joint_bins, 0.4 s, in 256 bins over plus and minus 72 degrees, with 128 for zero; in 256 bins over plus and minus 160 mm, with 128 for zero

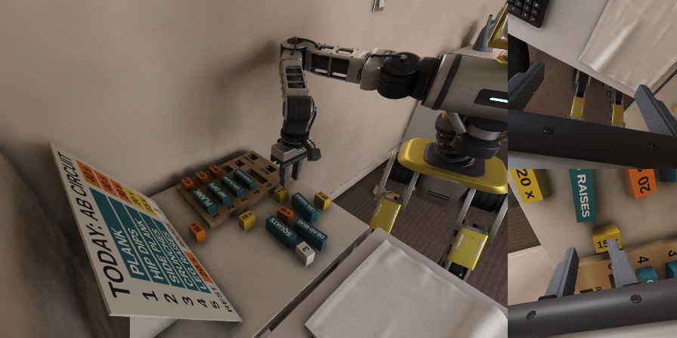R joints 61 96 -72 128 -94 80 -39, 291 -388 74, 0 0 -100, 94 -33 0, 36. L joints 122 28 -102 81 -63 98 -128, 472 133 308, 0 0 -100, 0 -100 0, 110. Torso joints 310. Base. Camera 801 -174 521, -67 -44 -60, -55 84 0

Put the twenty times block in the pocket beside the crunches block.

124 112 129 148 118 134 165 83 128 128 128 128 128 128 128 255 128 128 128 128
